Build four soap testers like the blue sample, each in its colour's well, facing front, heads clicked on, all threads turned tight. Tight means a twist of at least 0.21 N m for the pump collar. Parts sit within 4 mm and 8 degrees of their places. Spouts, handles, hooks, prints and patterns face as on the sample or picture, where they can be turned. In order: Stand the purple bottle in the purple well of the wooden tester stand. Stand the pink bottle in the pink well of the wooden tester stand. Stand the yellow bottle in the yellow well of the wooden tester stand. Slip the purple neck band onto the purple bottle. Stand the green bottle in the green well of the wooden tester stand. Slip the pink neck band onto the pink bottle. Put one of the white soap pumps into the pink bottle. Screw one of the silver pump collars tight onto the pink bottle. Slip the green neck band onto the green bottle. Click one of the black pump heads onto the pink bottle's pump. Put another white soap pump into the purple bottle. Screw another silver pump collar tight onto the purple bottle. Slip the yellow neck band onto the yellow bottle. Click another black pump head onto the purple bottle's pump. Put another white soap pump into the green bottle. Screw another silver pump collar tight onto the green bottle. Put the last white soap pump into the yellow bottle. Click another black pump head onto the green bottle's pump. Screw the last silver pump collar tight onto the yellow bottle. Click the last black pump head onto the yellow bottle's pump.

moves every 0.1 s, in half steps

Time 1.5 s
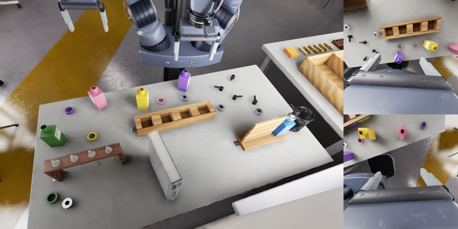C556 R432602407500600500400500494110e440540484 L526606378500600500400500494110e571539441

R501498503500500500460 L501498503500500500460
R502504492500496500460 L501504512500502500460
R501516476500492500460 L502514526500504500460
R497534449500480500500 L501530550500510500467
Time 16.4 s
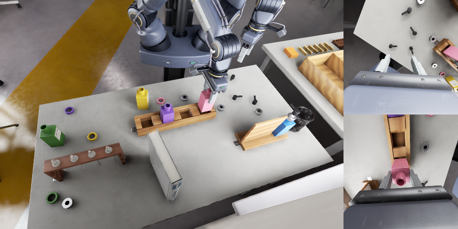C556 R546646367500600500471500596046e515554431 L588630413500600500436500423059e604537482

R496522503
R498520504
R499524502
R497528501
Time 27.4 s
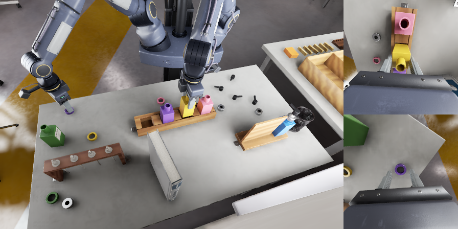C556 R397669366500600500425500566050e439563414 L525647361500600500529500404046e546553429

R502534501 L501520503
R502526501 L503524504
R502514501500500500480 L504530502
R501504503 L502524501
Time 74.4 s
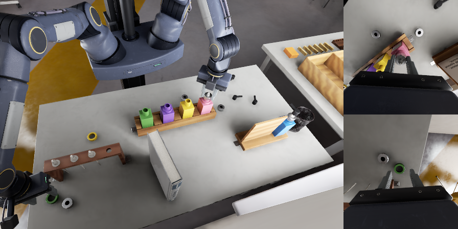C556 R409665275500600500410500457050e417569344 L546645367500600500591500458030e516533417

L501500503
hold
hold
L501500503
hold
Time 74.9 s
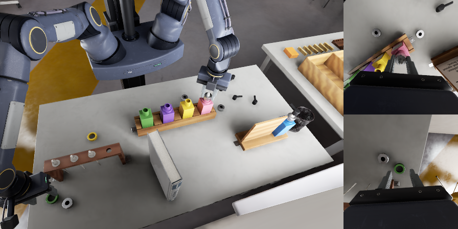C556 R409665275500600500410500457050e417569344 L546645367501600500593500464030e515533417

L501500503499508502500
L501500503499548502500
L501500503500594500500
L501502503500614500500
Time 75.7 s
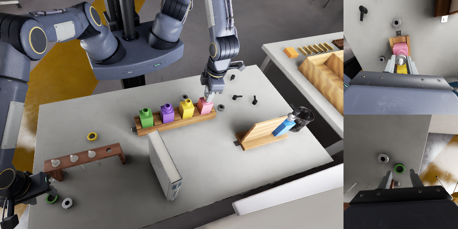C556 R409665275500600500410500457050e417569344 L546645367500600500496500400030e530532422

L501502503500616500500
L501502503500618500500
L501502503500614500500
L501502503500616500500
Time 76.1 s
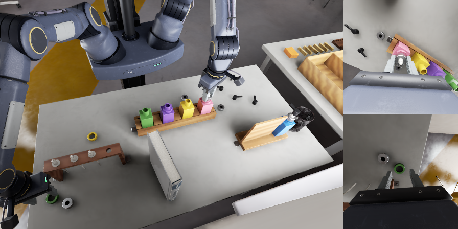C556 R409665275500600500410500457050e417569344 L546645367500600500428500431030e538533424

L501502503500616500500
L501502503500614500500
L501502503500616500500
L501502503500616500500
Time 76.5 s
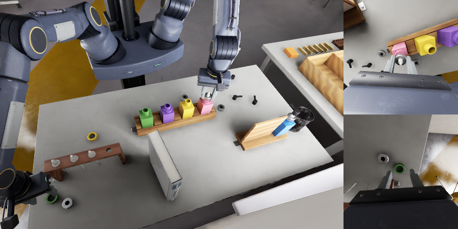C556 R409665275500600500410500457050e417569344 L546645367500600500402500522030e546535427

L501502503500618500500
L501502503500618500500
L501502503500618500500
L499502502500616500500
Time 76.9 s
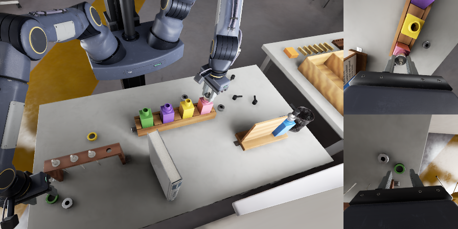C556 R409665275500600500410500457050e417569344 L546645367500600500455500590030e553538429

L499502502500616500500
L501502503500618500500
L501502503500618500500
L501502503500620500500
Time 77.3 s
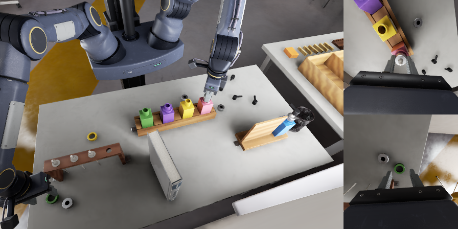C556 R409665275500600500410500457050e417569344 L546645367500600500531500595030e559542430

L499502502500608500500
L499502502500568500500
L501502503498526499500
hold
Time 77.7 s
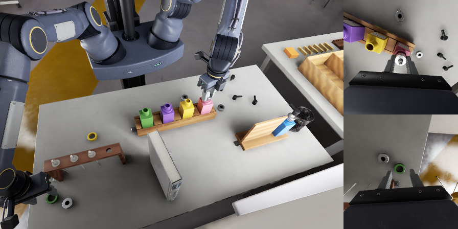C556 R409665275500600500410500457050e417569344 L546646367500600500581500559030e562544431

hold
L500502500500498500510
L500502500500498500509
hold
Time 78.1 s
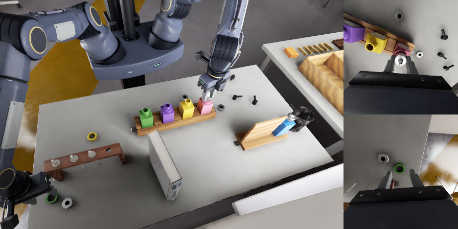C556 R409665276500600500410500457050e417569344 L546646367500600500582500558030e563544431

hold
L500500504500490500500
L500496504500450500500
L501494503498406499500
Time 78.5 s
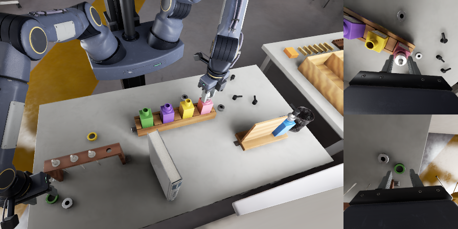C556 R409665275500600500410500457050e417569344 L546646367500600500577500564039e561544430

L499494502498384499500
L498498504500384500500
L499498502500380500500
L501498503500380500500
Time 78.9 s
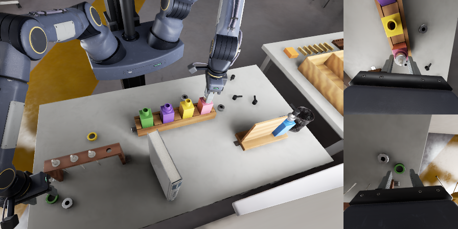C556 R409665275500600500410500457050e417569344 L546645367500600500492500600039e555539429

L502498501500382500500
L501500503500386500500
L499500502500384500500
L499498502500382500500
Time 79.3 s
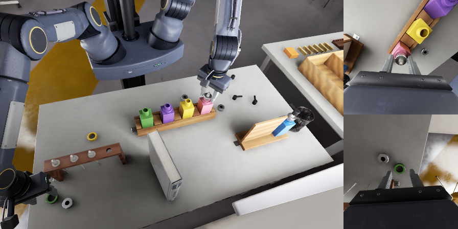C556 R409665275500600500410500457050e417569344 L546645367500600500424500565039e548536427

L499498502500382500500
L501500503500382500500
L501500503500384500500
L501498503500384500500
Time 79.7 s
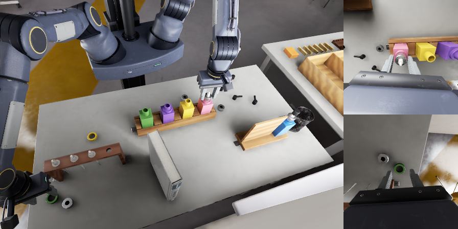C556 R409665275500600500410500457050e417569344 L546645367500600500401500483039e541534425

L501498503498380499500
L501498503498384499500
L498500504500382500500
L499500502500384500500
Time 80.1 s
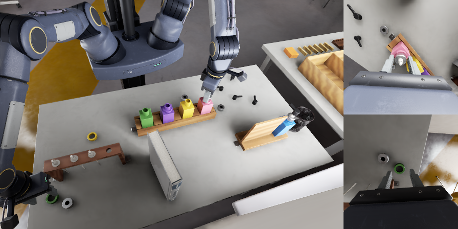C556 R409665275500600500410500457050e417569344 L546645367500600500461500408039e533533423

L501500503500382500500
L501498503500384500500
L501498503500384500500
L501498503498384499500
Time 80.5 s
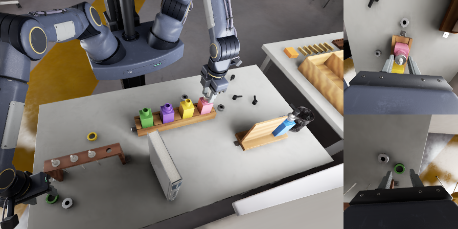C556 R409665275500600500410500457050e417569344 L546645367500600501548501412039e524533419

L501500503498384499500
L499500502500390500485
L501498503500432500500
L501498503
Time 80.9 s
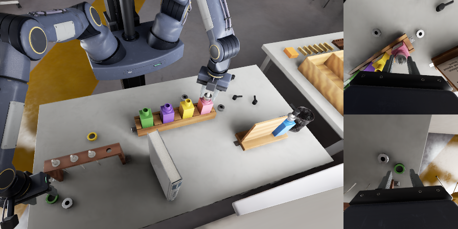C556 R409665275500600500410500457050e417569344 L546645367500600500594500467030e516534417

hold
L501500503500510500500
L501500503500550500491
L501502503500594500500
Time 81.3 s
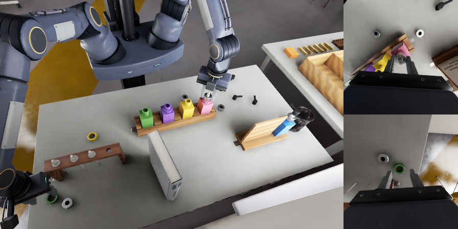C556 R409665275500600500410500457050e417569344 L546645367500600500589500454030e517533417

L501502503500614500500
L503502504500616500500
L503504504499618502500
L503504504500616500500
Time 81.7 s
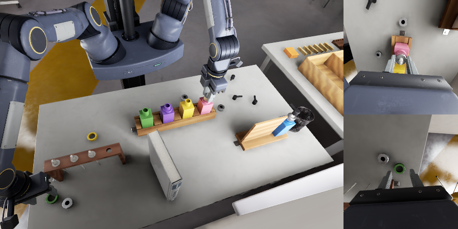C556 R409665275500600500410500457050e417569344 L546645367500600500522500402030e527532421

L502504501500618500500
L502506501500620500500
R502498501 L502506501500618500500
L502506501499618502500
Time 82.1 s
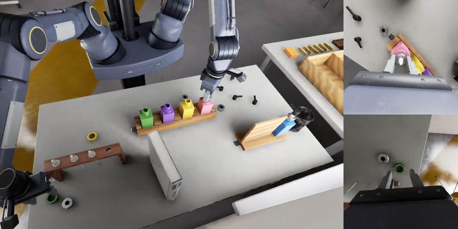C556 R409665276500600500410500457050e417569344 L546645367500600500448500415030e536533423

L502506501499620502500
L502506501500620500500
L502506501498618499500
L502506501497618501500
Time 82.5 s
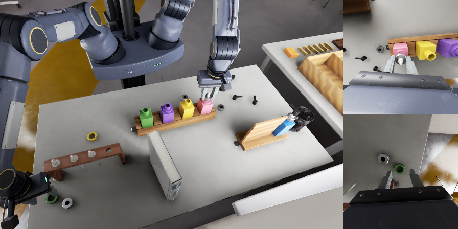C556 R410665275500600500410500457050e417569344 L546645367500600500400500499030e544535426

L501506503500616500500
L499506502500618500500
L499506502500616500500
L501506503500618500500
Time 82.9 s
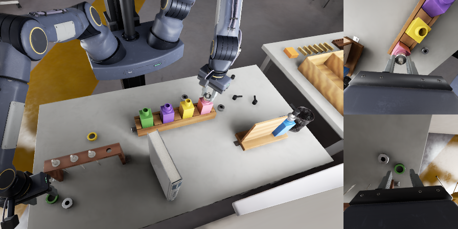C556 R410665275500600500410500457050e417569344 L546645367500600500427500569030e551538428

L501506503500620500500
L499506502500620500500
L499506502500618500500
L499506502500618500500
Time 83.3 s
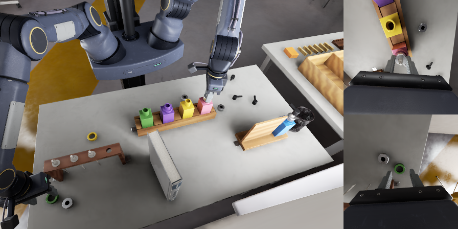C556 R410665275500600500410500457050e417569344 L546646367500600500519500598030e558541429

L501506503500618500500
L501506503499610502500
L501506503499568502500
L498506504498524499500
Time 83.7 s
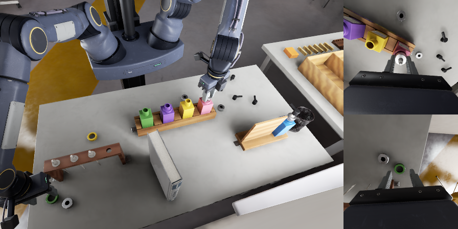C556 R410665275500600500410500457050e417569344 L546646367500600500580500560030e563544431

hold
L499506502500500500500
hold
hold
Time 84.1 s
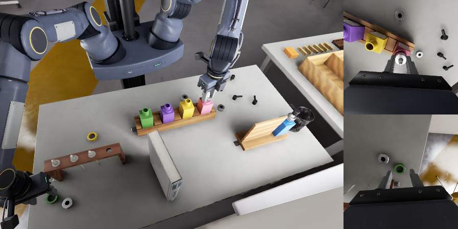C556 R410665275500600500410500457050e417569344 L546646367500600500581500559030e563544431

L500506504500500500510
L500506504500500500509
hold
hold
L499504502
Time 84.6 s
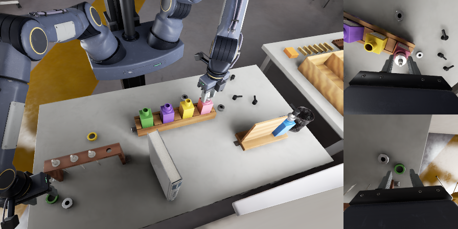C556 R410665275500600500410500457050e417569344 L546647367500600500581500559039e563545430

hold
R500500504 L499498502500492500500
R502512505e511508497 L501496503500450500500
R505524507 L501494503500406500500
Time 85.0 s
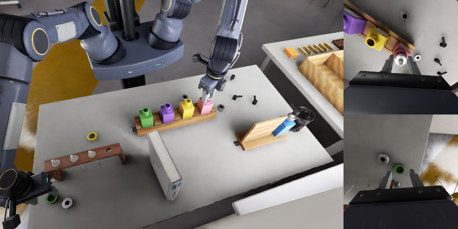C556 R410667276500600500410500457050e418569344 L546646367500600500563500578039e562544430

R505534507 L499494502500388500500
R502536505 L499496502500384500500
R500528504 L501498503498382499500
R499514502500500500480 L501500503498384499500
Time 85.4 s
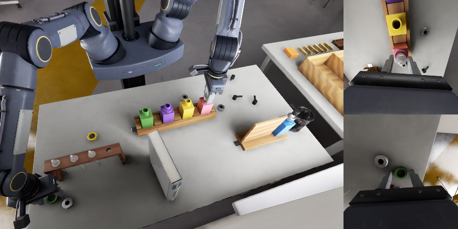C556 R410674276500600500410500457050e419573343 L546646367500600500480500598039e555540429

R499504502 L501500503500382500500
L501498503500384500500
L499498502500382500500
L499500502500382500500
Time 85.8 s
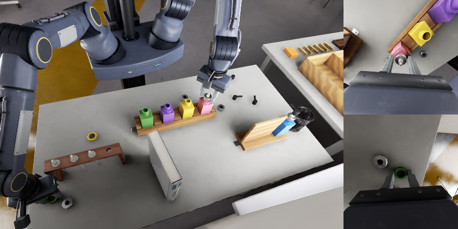C556 R410675276500600500410500457036e418573342 L546646367500600500418500557039e549537427

L501500503500382500500
L501498503500382500500
L501498503500382500500
R501498503500500500492 L499500502500384500500
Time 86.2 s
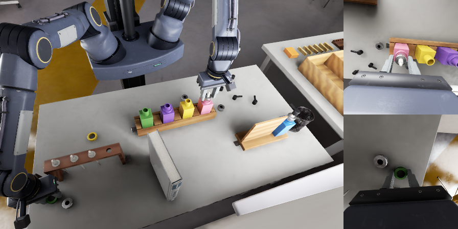C556 R410675276500600500410500457035e418573342 L546646367500600500408500460039e542534425

L499500502500384500500
L501498503498384499500
L501498503498382499500
L500500504500382500500
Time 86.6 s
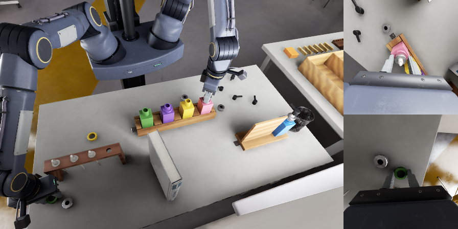C556 R410675276500600500410500457035e419573342 L546646367500600500462500408039e533533423

L501500503499382502500
L501498503500382500500
L501498503500384500500
L499500502500384500500
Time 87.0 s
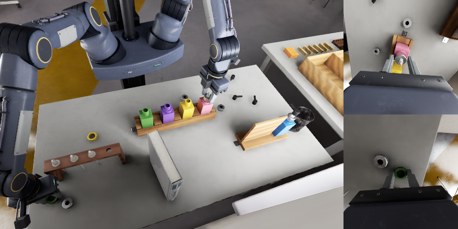C556 R410675276500600500410500457035e419573342 L546646367500600500547500412039e525533419

L501500503500382500500
L501498503500392500485
L499498502500434500500
L501500503498476499500
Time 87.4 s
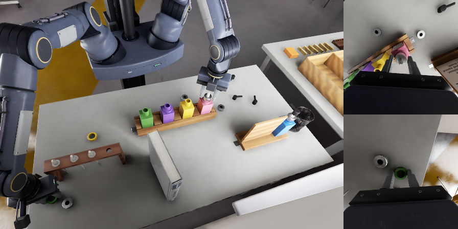C556 R410675276500600500410500457035e419573342 L546646367500600500595500468039e516534416

hold
hold
hold
L499498502500510500500
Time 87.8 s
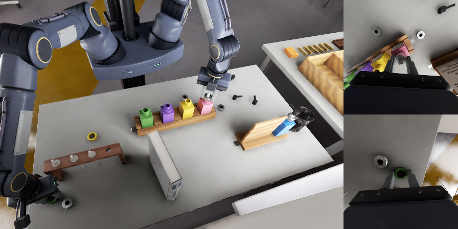C556 R410675276500600500410500457035e419573342 L546646367500600500595500468031e516534416

L499500502500550500500
L501500503500594500490
L501500503500614500500
L501502503500618500500
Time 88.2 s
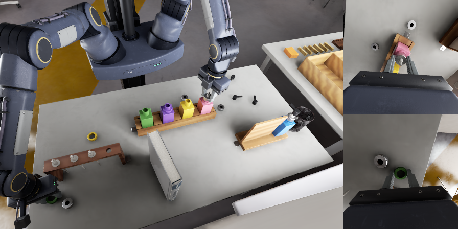C556 R410675276500600500410500457035e419573342 L546646367500600500555500416031e522533419

L502502501500622500490
L502502501500624500490
L502502501500620500490
L502502501500622500500
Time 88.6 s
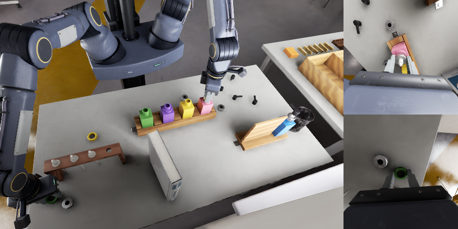C556 R410675276500600500410500457035e419574342 L546646367500600500469500405031e532533422

L501502503500622500500
L499504502500622500500
L499502502500622500500
L499502502500624500500
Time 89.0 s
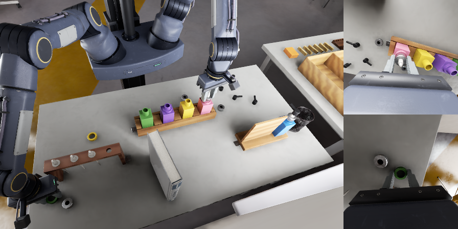C556 R410675276500600500410500457035e419574342 L546646367500600500407500464031e540534424

L501502503500624500500
L501502503502620501500
L500502504502624501500
L500502504500614500500
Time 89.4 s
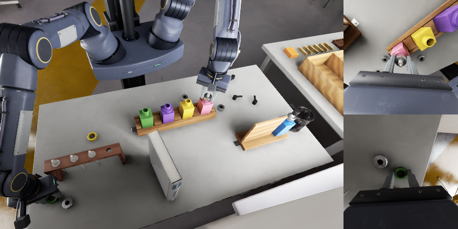C556 R410675276500600500410500457035e418573342 L546647367500600500413500550031e548537426

L501502503500572500500
L503502504500528500500
hold
hold
L503500504500502500510
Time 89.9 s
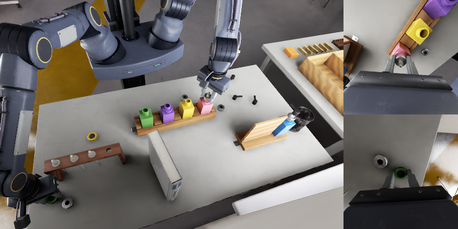C556 R410675276500600500410500457035e418573342 L546647367499600500426500567030e551538427

L503500504501502498509
hold
hold
hold
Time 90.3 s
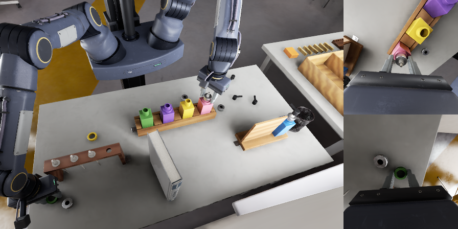C556 R410675276500600500410500457035e419573342 L546647367500600500426500567039e550538427

hold
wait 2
R501490503 L499488502
R501476503 L499474502499500502494
R503446504 L501454503
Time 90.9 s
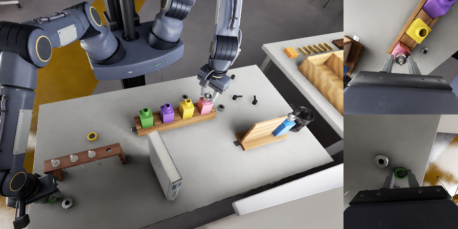C556 R410672277500600500410500457035e419572343 L546644367500600500426500567039e550537428

R505416507 L506440505500498500500
R516394517 L534448513500492500500
R528386525 L566468520500488500500
R545392539 L594496528500482500500
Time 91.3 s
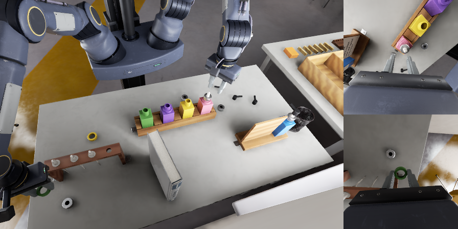C556 R414651279500600500410500457035e420558350 L553634369500600500423500564033e551534436

R560410555 L606514529500478500500
R573434569 L610524531500476500500
R584456577 L610530531498474499500
R589474581 L610532531498472499500
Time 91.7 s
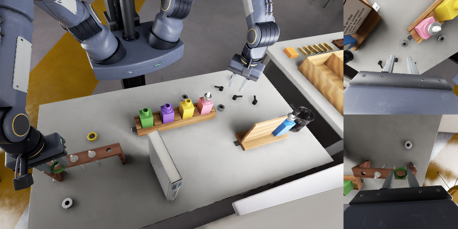C556 R429636293500600500410500457035e425541363 L577639375500600500412500548033e558537438

R591484582 L608534530500474500500
R591488582 L604538530501474498500
R593488586e533468550 L602548529501474498500
R590488584 L588558525498476499500
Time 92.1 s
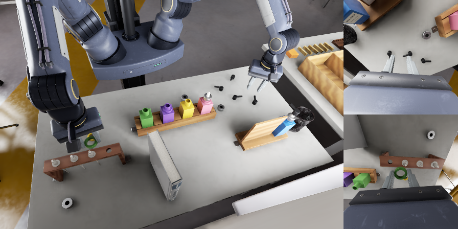C556 R447634309500600500410500457035e430533375 L597646381500600500405500532033e566545436

R590488584 L576568523498478499500
R589488581 L546562515501486498500
R589490581 L521550506501492498500
R589494581 L506532501
